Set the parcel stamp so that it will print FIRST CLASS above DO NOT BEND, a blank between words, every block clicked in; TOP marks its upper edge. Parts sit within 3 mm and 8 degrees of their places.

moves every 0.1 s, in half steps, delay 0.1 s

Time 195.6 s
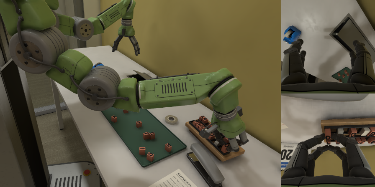C529 R582608371542589519459500591007t518489645i518512646m482505643r482495643e479560365 L484586537500600500595500470127t518574647i518426647m482426647r482574647e434547484

R496498500
R496492500
R498486500
R500482500
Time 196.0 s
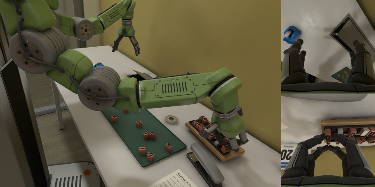C529 R581608371542589519459500591007t518489645i518512646m482505643r482495643e479560365 L485586537500600500595500470127t518574647i518426647m482426647r482574647e434547484

R498488500
R498494500
hold
hold
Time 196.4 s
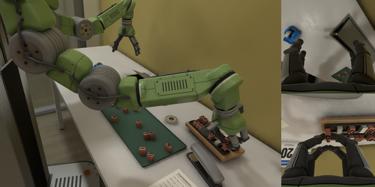C529 R582605371542589519459500591007t518489645i518512646m482505643r482495643e479560365 L484586537500600500595500470127t518574647i518426647m482426647r482574647e434547484

R498502498
R498506498
R498508498
R498506500
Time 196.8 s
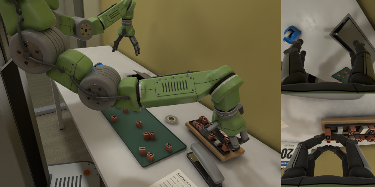C529 R582606371542589519459500591007t518489645i518512646m482505643r482495643e479560365 L484586537500600500595500470127t518574647i518426647m482426647r482574647e434547484

R498506500
R498508500
R498508500
R498508500
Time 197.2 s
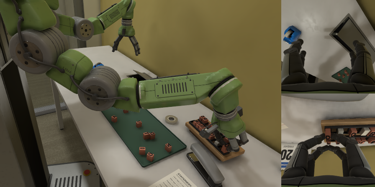C529 R582608371542589519459500591007t518489645i518512646m482505643r482495643e479560365 L484586537500600500595500470127t518574647i518426647m482426647r482574647e434547484

hold
hold
R498500498
R498492498
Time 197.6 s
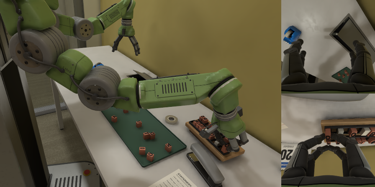C529 R582608371542589519459500591007t518489645i518512646m482505643r482495643e479560365 L484586537500600500595500470127t518574647i518426647m482426647r482574647e434547484

R498486500
R498482500
hold
hold
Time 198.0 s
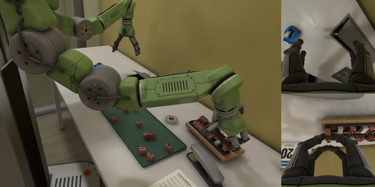C529 R582605371542589519459500591007t518489645i518512646m482505643r482495643e479560365 L485586537500600500595500470127t518574647i518426647m482426647r482574647e434547484

hold
hold
R500502500
R500504500
R498506500
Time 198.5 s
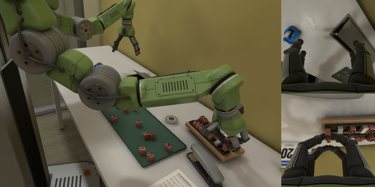C529 R582606371542589519459500591007t518489645i518512646m482505643r482495643e479560365 L484586537500600500595500470127t518574647i518426647m482426647r482574647e434547484

R498506500
R498508500
R498508500
R498508500
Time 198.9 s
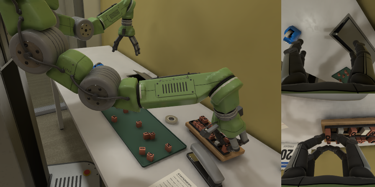C529 R582608371542589519459500591007t518489645i518512646m482505643r482495643e479560365 L484586537500600500595500470127t518574647i518426647m482426647r482574647e434547484

R498508500
hold
hold
hold
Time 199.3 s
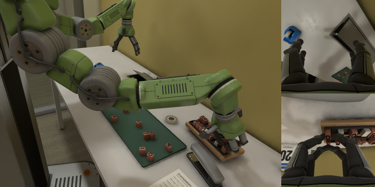C529 R582609371542589519459500591007t518489645i518512646m482505643r482495643e479560365 L484586537500600500595500470127t518574647i518426647m482426647r482574647e434547484

hold
hold
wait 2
R498496502
hold
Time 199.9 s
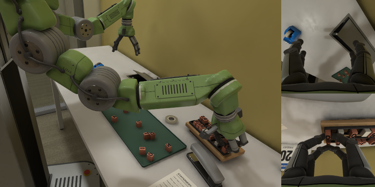C529 R582609371542589519459500591007t518489645i518512646m482505643r482495643e479561365 L484586537500600500595500470127t518574647i518426647m482426647r482574647e434547484

R498498500
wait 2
Rt500515493i500477488m500483490r500518490
R498496500t500501500i500499500m500499500r500501500
R498498500t500499500i500501500m500501500r500499500
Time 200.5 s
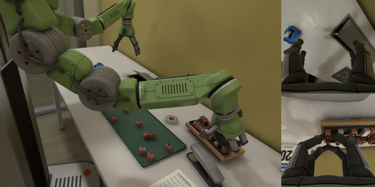C529 R582609371542589519459500591008t518488645i518512646m482505643r482495643e479560365 L484586537500600500595500470127t518574647i518426647m482426647r482574647e434547484

Rt500499500i500501500m500501500r500499500
Rt500498499i500501499m500501499r500499499
R498496500t500498499i500502499m500502499r500498499
Rm500501500
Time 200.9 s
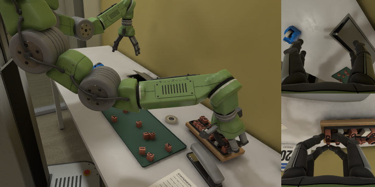C529 R582609371542589519459500591013t518485645i518515646m482508643r482493643e479560365 L484586537500600500595500470127t518574647i518426647m482426647r482574647e434547484

R498494500t500499500i500502500m500502500r500498500
R498490500t500499501m500505502r500494502
R498482500t500499502i500499501m500504504r500495504
R498478500t500502501i500497501m500502503r500498503
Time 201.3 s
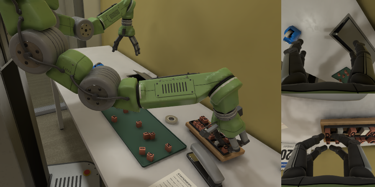C529 R582607371542589519459500591017t518484646i518516646m482511644r482489644e479560365 L484586537500600500595500470127t518574647i518426647m482426647r482574647e434547484

R498480500t500504501m500499502r500501502
R498488500t500505500i500495500m500495500r500504500
R498496498t500505500i500495500m500495500r500505500
R498500498t500505500i500495500m500495500r500505500
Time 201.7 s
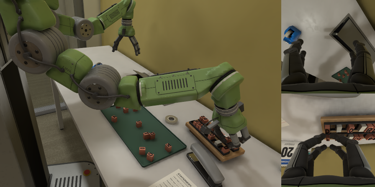C529 R582604371542589519459500591009t518488647i518513647m482510647r482489647e479559365 L484586537500600500595500470127t518574647i518426647m482426647r482574647e434547484

Rt500505500i500495500m500495500r500505500
Rt500505500i500495500r500505500
Rt500503499i500495498m500495498r500505498
Rt500513494i500481491m500480490r500519490
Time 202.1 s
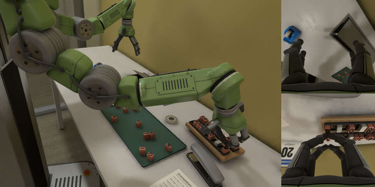C529 R582604371542589519459500591000t518494647i518507647m482507647r482493647e479559365 L484586537500600500595500470127t518574647i518426647m482426647r482574647e434547484

R498500498t500523486i500467479m500466478r500533478
R496504498t500518490i500475485m500473484r500526484
R494512497t500510495i500485493m500484492r500516492
R494518499t500502498i500496498m500495497r500506497
R494522499t500500499i500498499m500496498r500504498
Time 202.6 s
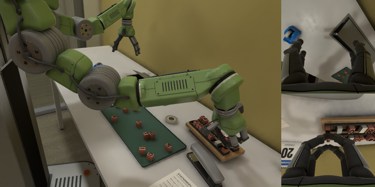C529 R581606371542589519459500591000t518495646i518505646m482505646r482494646e478560365 L484586537500600500595500470127t518574647i518426647m482426647r482574647e434547484

R490530501t500505497i500492496m500490495r500509495
R492530499t500508497i500491497m500488495r500511495
R492524497t500510496i500491497m500487494r500513494
R499502496i500490496m500485493r500514493
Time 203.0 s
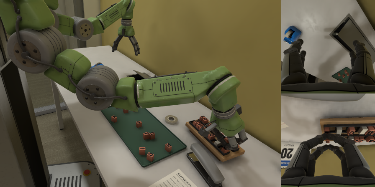C529 R581606371543588519459501591000t518492646i518504644m482505646r482494646e478560365 L484586537500600500595500470127t518574647i518426647m482426647r482574647e434547484

R505480495t500512495i500488495m500484492r500516493
R506476497t500512494i500486494m500483491r500517492
Rt500513494i500484492m500481490r500519491
Rt500513494i500482491m500480490r500520490
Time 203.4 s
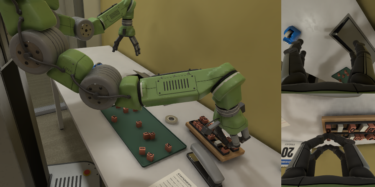C529 R582604370542589519459500591000t518494646i518505645m482505646r482494646e479559365 L485586537500600500595500469127t518574647i518426647m482426647r482574647e434547484

Rt500514493i500481490m500479489r500521489
Rt500514493i500480490m500478488r500522488
Rt500515492i500479489m500476487r500523487
Rt500516492i500478488m500475486r500524487
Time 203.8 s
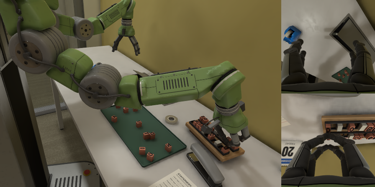C529 R582603371542589519459500591000t518495646i518505645m482505646r482495646e479559365 L484586537500600500595500470127t518574647i518426647m482426647r482574647e434547484

R500500500t500510495i500486493m500484492r500515492
Rt500502499i500497499m500495498r500505498
Rt500501499i500498499m500496498r500504498
Ri500498499r500504498
hold
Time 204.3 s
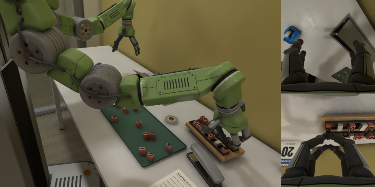C529 R582604371542589519459500591000t518493646i518506646m482506647r482493647e480559365 L484586537500600500595500470127t518574647i518426647m482426647r482574647e434547484

R496500503500498500500t500501499i500499499m500498498r500502498
R489500509498494504500t500494499i500506500m500506499r500495499
R475498523497488506500t500487500i500514501m500515500r500486500
R461498539497480508500t500486501i500516501m500516501r500484501
R442500559495472507500m500512501r500488501
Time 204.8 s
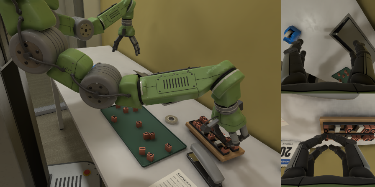C529 R580604373539590520455500589008t518487646i518511646m482511646r482489646e479559366 L485586537500600500595500470127t518574647i518426647m482426647r482574647e434547484

R426500574495464509500i500505500
R413500584495456509500t500499500r500499500
R404500589495452507500m500500499
R400500590495452505500m500499500
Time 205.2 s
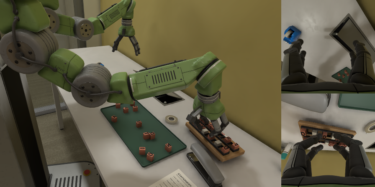C529 R565604388529593524434501575028t518478647i518522647m482522647r482477647e471561369 L484586537500600500595500470127t518574647i518426647m482426647r482574647e434547484

R396500590498452504500t500501500r500501500e445516517
R392500589500452504500e444516513
R388500587500450504500i500499500m500499500r500501500e442512509
R387500585502450502500e443508503
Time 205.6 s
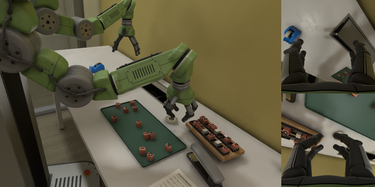C529 R543604407517594529413501549027t518479647i518522647m482522647r482478647e459564373 L484586537500600500595500470127t518574647i518426647m482426647r482574647e434547484

R383502582504452500500
R379504580506452501500
R375510579508452501500
R378516578510452501500
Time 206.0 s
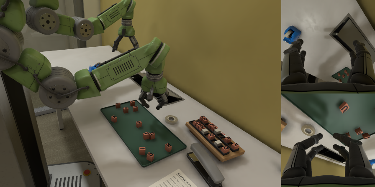C529 R518604424506594534401501516026t518479647i518521646m482521647r482479647e446566372 L484586537500600500595500470127t518574647i518426647m482426647r482574647e434547484

R380520572510454503500
R389522563512458503500
R407522553512464503500
R431520538512474503500
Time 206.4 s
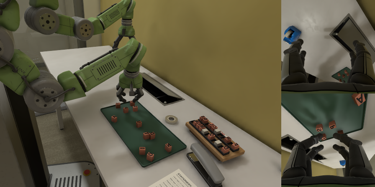C529 R493608439494592540401501483026t518479647i518521646m482521647r482479647e437568368 L484586537500600500595500470127t518574647i518426647m482426647r482574647e434547484

R457514523510484503500
R476508511506490503500
R489502505
hold
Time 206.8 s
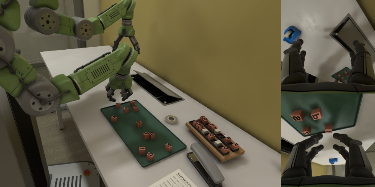C529 R482611445486589543405500470026t518479647i518521646m482521647r482479647e435569366 L484586537500600500595500470127t518574647i518426647m482426647r482574647e434547484

hold
hold
hold
R498512498502500500500
R498524498
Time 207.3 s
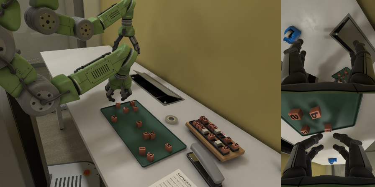C529 R482611445486589544405500469026t518479647i518521646m482521647r482479647e435569366 L484586537500600500595500470127t518574647i518426647m482426647r482574647e434547484

R498526498
R500522498t500503500i500498500m500497500r500503500
R498514498t500505500i500495500m500495500r500505500
Rt500505500m500495500r500505500
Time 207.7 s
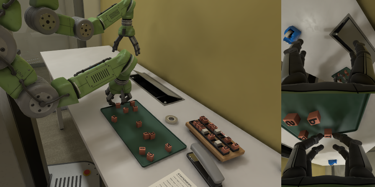C529 R482617445485589544405500469024t518480647i518520646m482520647r482480647e434570365 L484586537500600500595500470127t518574647i518426647m482426647r482574647e434547484

R498500498t500504500i500495500m500495500r500505500
Rt500502499i500497499m500496499r500503499
Rt500506498i500492497m500492497r500507497
Rt500507497i500490496m500492496r500508496
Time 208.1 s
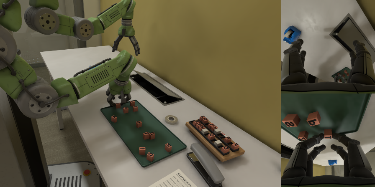C529 R482617445486589544405500469017t518484647i518517647m482514646r482485646e434570365 L484586537500600500595500470127t518574647i518426647m482426647r482574647e434547484

Rt500508497i500490496m500492497r500508497
hold
Ri500490497m500498500r500502500
hold
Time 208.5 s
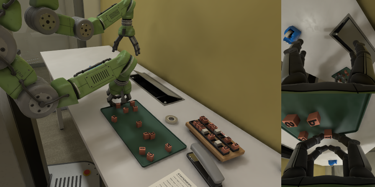C529 R482617445486589544405500469016t518485646i518516646m482507643r482493643e434570365 L484586537500600500595500470127t518574647i518426647m482426647r482574647e434547484

R498498498
hold
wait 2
R498492500
R498482500
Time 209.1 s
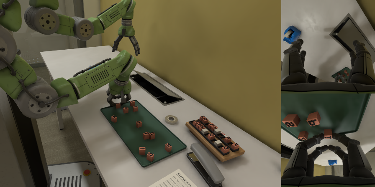C529 R482617445486589544405500469016t518485646i518516646m482507644r482492644e434570365 L484586537500600500595500470127t518574647i518426647m482426647r482574647e434547484

R498470498
R500462498500502500500
R505452495500506500500
R513444490500514500500
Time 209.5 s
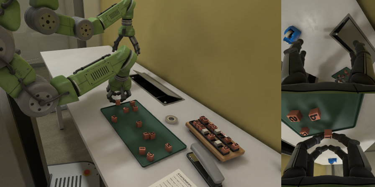C529 R482612445486589544405500470016t518485646i518516646m482507644r482492644e434569365 L484586537500600500595500470127t518574647i518426647m482426647r482574647e434547484

R529452481500528500500
R544464473500542500500
R561478461500560500500
R576490453500574500500
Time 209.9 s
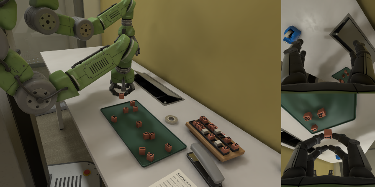C529 R488602441495589546401500489016t518485646i518516646m482507644r482492644e433567365 L484586537500600500595500470127t518574647i518426647m482426647r482574647e434547484

R585498446500582500500
R592498441500588498500
R594500439498592498500
R592500439498592498500
